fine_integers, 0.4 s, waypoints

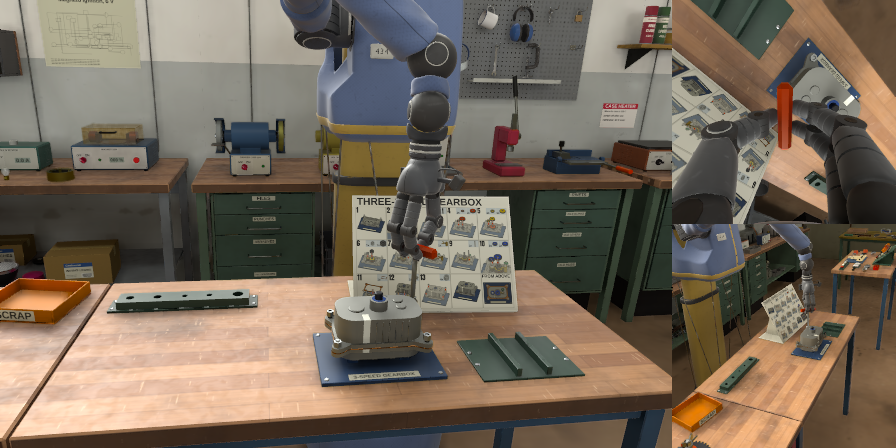R 737 -50 206, 5 -2 -100, 66 -75 5, 12, tips 0 -17 176, 15 17 177, -15 18 177. Base. Camera 1659 -273 552, -95 6 -31, 6 100 2
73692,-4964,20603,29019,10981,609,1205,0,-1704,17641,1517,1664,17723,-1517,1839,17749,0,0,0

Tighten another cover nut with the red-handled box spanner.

73726,-4866,20259,29027,10955,630,45,0,764,16480,1517,9,17020,-1517,-335,16875,5,3,6
